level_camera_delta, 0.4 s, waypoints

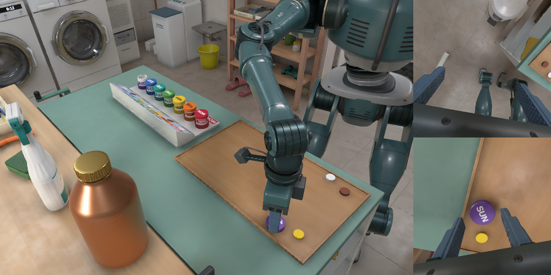R 123 553 429, 1 100 1, 34 -1 94, 56. L 516 361 411, 0 100 0, -89 0 45, 110. Base. Camera 596, -3 62 79, 100 5 0

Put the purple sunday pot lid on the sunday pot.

R500520501 B500500500
